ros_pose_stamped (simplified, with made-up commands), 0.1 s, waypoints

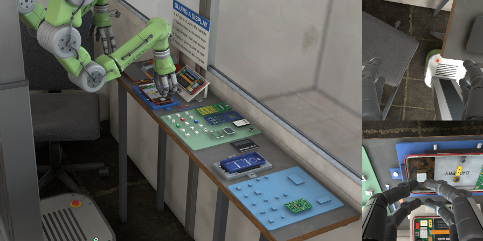R 441 -125 46, 17 -1 -99, 0 100 0, 8, tips 18 -14 145, 18 10 145, -18 10 145, -18 -10 145. L 352 314 78, 0 0 -100, 12 -99 0, 126, tips 18 74 147, 18 -74 147, -18 -74 147, -18 74 147. Base. Camera -406 -1742 961, 43 76 -49, 88 -47 5
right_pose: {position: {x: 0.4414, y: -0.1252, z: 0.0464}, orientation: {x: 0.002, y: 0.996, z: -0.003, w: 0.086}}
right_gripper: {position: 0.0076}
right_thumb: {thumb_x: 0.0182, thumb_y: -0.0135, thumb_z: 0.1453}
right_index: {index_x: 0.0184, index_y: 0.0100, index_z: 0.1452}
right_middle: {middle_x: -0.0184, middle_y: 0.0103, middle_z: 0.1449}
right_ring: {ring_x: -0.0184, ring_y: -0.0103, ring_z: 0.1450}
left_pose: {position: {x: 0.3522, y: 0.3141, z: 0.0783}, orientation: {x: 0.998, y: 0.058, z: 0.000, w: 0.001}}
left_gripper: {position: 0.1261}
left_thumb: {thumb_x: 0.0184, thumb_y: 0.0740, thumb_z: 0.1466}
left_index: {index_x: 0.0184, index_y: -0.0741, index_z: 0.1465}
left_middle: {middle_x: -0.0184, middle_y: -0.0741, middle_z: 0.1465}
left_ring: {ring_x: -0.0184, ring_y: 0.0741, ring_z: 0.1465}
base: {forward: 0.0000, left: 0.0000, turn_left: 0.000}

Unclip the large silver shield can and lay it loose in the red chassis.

right_pose: {position: {x: 0.4412, y: -0.1256, z: 0.0448}, orientation: {x: -0.001, y: 0.996, z: 0.001, w: 0.088}}
right_gripper: {position: 0.0000}
right_thumb: {thumb_x: 0.0182, thumb_y: 0.0115, thumb_z: 0.1323}
right_index: {index_x: 0.0184, index_y: -0.0230, index_z: 0.1233}
right_middle: {middle_x: -0.0184, middle_y: -0.0227, middle_z: 0.1239}
right_ring: {ring_x: -0.0184, ring_y: 0.0227, ring_z: 0.1239}
left_pose: {position: {x: 0.3522, y: 0.3136, z: 0.0785}, orientation: {x: 0.999, y: 0.054, z: 0.001, w: 0.000}}
base: {forward: -0.0003, left: -0.0002, turn_left: 0.000}
